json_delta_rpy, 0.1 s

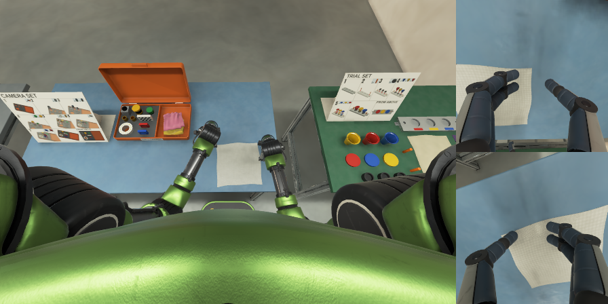R 430 -192 66, 2 0 -100, -99 17 -2, 46, tips 0 -32 146, 12 31 146, -12 31 146. L 495 80 99, 7 0 -100, 100 5 7, 42, tips 0 30 145, 12 -29 147, -12 -29 147. Base. Head 0 69. Camera 89 0 953, 36 0 -93, 0 -100 0

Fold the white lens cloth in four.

{"right": {"position": {"x": -2.6, "y": 2.7, "z": -2.1}, "rotation": {"roll": 0.0, "pitch": 0.3, "yaw": 0.7}, "grip": 0.38}, "left": {"position": {"x": -7.8, "y": -2.3, "z": -3.8}, "grip": 0.37}}
